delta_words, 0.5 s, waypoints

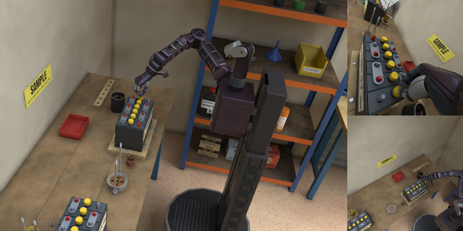R -32 1021 1528, 0 100 0, -85 -1 -52, 2, tips 13 32 104, 20 48 105, 5 46 105, -8 34 55, -18 33 50. Base. Camera 2011, 8 59 80, 99 -13 0

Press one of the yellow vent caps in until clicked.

R left 2 down 11 away 1 tipaway 1t500500500i500499499m500501500r500499500 B500500500
